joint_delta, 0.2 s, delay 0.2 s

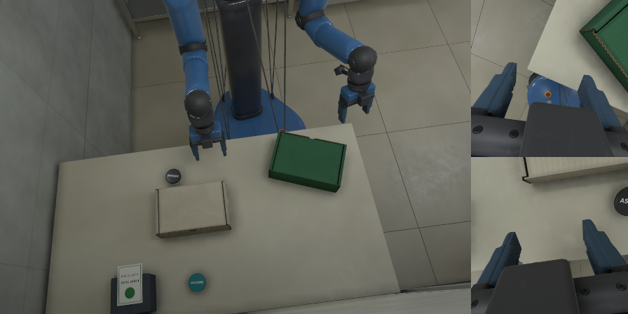R joints 6 -13 129 0 -102 0, 394 -249 134, 26 -3 -96, -11 -99 1, 80. L joints 6 -12 129 0 -101 0, 395 252 132, 26 3 -97, 11 -99 0, 80. Torso joints 737. Base. Camera 872 -226 1159, -39 5 -92, 27 96 -7

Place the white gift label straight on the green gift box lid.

R599524461551569307460 L500501499500500500500 B500500500
